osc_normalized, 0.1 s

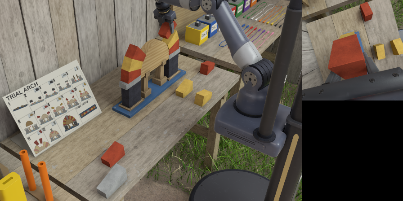R 654 -198 325, -1 -30 -95, -100 1 1, 50. Base. Camera -348 1350 1197, 47 -66 -59, -81 -59 1

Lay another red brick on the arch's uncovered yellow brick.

[0.003, 0.000, -0.006, 0.000, 0.000, 0.000, 0.26, 0.000, 0.000, 0.000]
